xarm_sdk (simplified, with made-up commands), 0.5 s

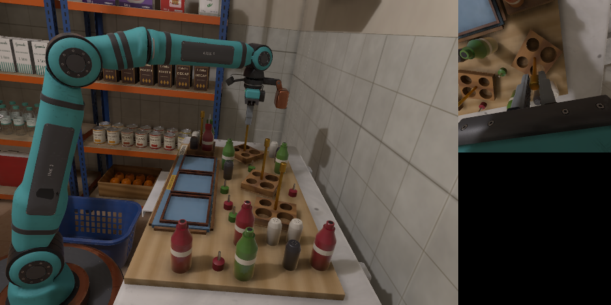R 665 369 167, 0 0 -100, 0 100 0, 15. Camera 603 -657 472, 0 92 -39, 99 4 9
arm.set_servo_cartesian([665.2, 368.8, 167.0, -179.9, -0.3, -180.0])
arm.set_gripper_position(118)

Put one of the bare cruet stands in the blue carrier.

arm.set_servo_cartesian([664.7, 368.3, 269.9, -180.0, -0.1, -180.0])
arm.set_gripper_position(62)
